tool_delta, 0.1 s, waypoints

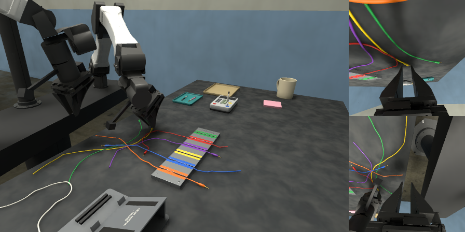R -290 254 597, 14 94 30, -90 -1 43, 21. L -76 339 698, 44 77 46, -71 -1 70, 21. Camera 361, 1 40 92, 100 -2 0

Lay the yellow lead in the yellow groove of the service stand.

R500500500500500500500 L504500505
